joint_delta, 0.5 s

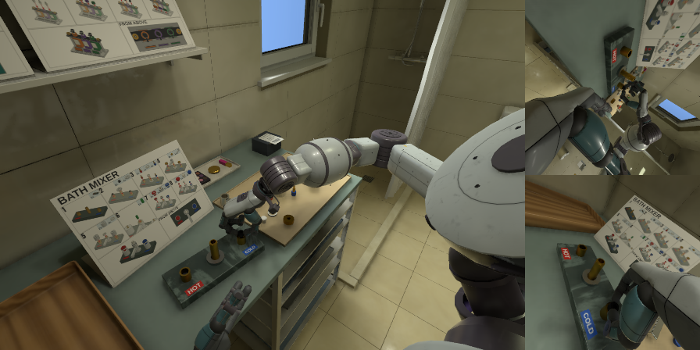R joints 118 43 -82 119 61 -68 46, 700 -12 867, 0 0 -100, 83 55 0, 5, tips 24 38 133, 27 74 136, 9 54 86. L joints 26 28 21 137 108 -71 114, 503 179 972, 7 -85 52, -45 44 78, 119, tips 21 14 152, 30 -130 154, 6 -130 154. Torso joints 288. Base. Camera 236 388 1504, 56 -61 -56, -75 -67 -1

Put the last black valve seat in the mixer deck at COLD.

R501499502499502498499497t500503500i500498499m500500500 Lt500500500 B500500500
